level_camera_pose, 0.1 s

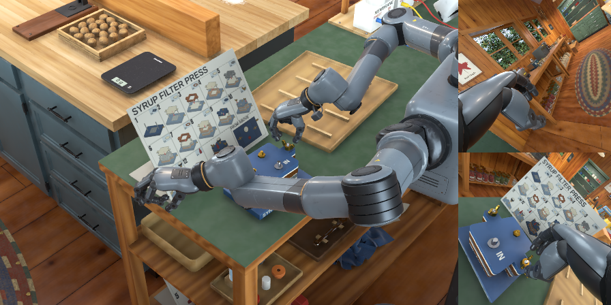R 133 1148 1409, 1 100 1, -93 0 38, 34, tips 17 22 123, 26 72 125, 6 72 125, -13 40 66. L -192 1028 1038, -43 90 1, 90 43 -9, 46, tips 17 -15 124, 26 -78 125, 6 -78 125, -13 -40 67. Base. Camera 1294, -2 65 76, 100 3 0
R533787602501600501407500538034t500500500i500500500m500500500r500500500 L452757510457590501590543491046t500500500i500500500m500500500r500500500 B500500500

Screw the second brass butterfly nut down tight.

R534790600500600499407500538026t500503500i500495500m500496500 L452757509m500500501
